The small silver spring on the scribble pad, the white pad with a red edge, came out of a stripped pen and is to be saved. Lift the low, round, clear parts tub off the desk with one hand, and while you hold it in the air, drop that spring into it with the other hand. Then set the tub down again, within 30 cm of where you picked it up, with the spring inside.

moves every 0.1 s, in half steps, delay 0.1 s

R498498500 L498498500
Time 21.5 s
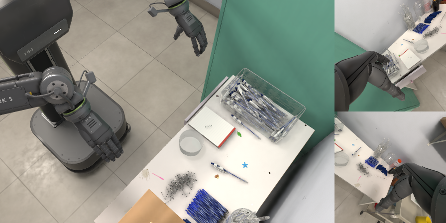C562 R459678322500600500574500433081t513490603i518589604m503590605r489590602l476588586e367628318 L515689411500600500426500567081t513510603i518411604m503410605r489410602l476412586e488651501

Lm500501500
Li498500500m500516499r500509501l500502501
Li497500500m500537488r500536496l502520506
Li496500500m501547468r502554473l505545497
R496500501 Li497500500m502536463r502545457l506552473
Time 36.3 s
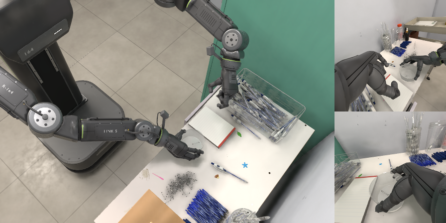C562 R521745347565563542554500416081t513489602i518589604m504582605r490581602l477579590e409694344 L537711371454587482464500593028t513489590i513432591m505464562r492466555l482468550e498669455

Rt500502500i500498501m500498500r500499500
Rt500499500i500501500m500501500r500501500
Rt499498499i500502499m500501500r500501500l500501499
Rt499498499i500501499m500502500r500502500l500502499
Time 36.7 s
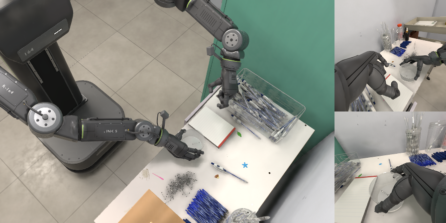C562 R522745347565564542554500416081t514487602i518591603m504584605r490581602l477579590e409694344 L537711371453587482464500593028t513489590i513432591m505464562r492466555l482468550e498669454

Rt499498499i500502498m500502500r500503500l500503499
Rt500495497i499506496m500507499r500508500l500505498
Rt501491495i499512492m500514495r500515495l500511494
Rt499491494i499513491l500514490
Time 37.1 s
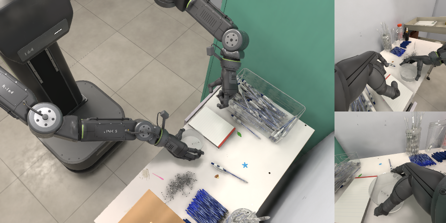C562 R521745347565564542554500416081t513482599i518593603m504588605r490587602l477583588e409694344 L537711371454587482464500593028t513489590i513432591m505464562r492466555l482468550e498669454

Rt498496497i500505495m500508495r500510495
R494494501t499502501i500499500m500503498
R485484496r500502499e494488483
R476468489t501503502e481478462
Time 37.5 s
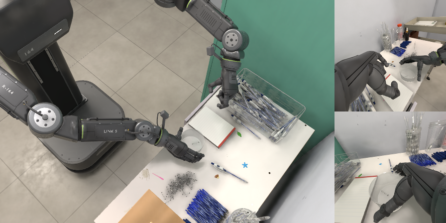C562 R521745347565563542554500416081t512477596i518600597m504599600r490599597l477594581e409694344 L537711371453587482464500593028t513489590i513432591m505464562r492466555l482468550e498669454

R462448485t500502501i500499501e468470442
R452430484500500500500e454460429
R444412489e450452426
R443402493e453446432
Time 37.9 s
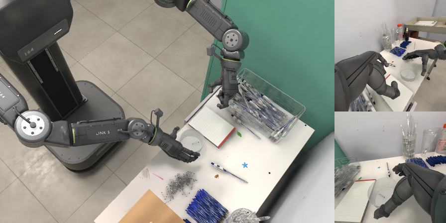C562 R516737345565564541554499416081t513480598i518599598m504599600r490600597l477594581e404690335 L537711371453587482464500593028t513489590i513432591m505464562r492466555l482468550e498669454

R448400501e458444443
R454406506e464446454
R465424509e476456469
R473442510
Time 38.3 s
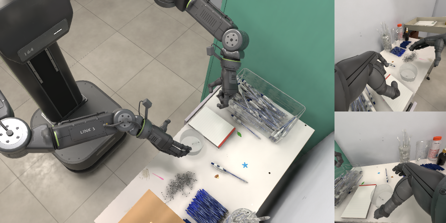C562 R508721345566564541554499416081t512480598i518599598m504599600r490600597l477594581e396681325 L537711371453587482464500593028t513489590i513432591m505464562r492466555l482468550e498669454

R483464506
hold
hold
hold
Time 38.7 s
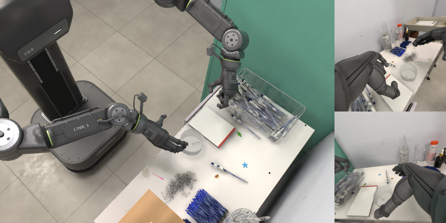C562 R505715346565564541554499416081t512480598i518599598m504599600r490600597l477594581e394677322 L537711371453587482464500593028t513489590i513432591m505464562r492466555l482468550e498669454

hold
hold
hold
R498498500
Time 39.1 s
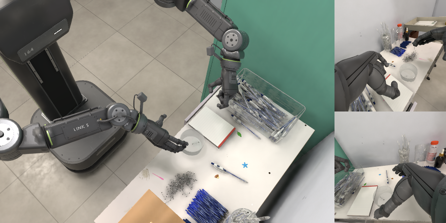C562 R505715346565564542554499416081t512480598i518599598m504599600r490600597l477594581e394677322 L537711371454587482464500593028t513489590i513432591m505464562r492466555l482468550e498669454

hold
hold
hold
hold
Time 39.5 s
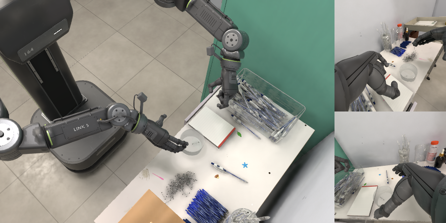C562 R505715346565564542554499416081t512480598i518599598m504599600r490600597l477594581e394677322 L537711371454587482464500593028t513489590i513432591m505464562r492466555l482468550e498669454

done
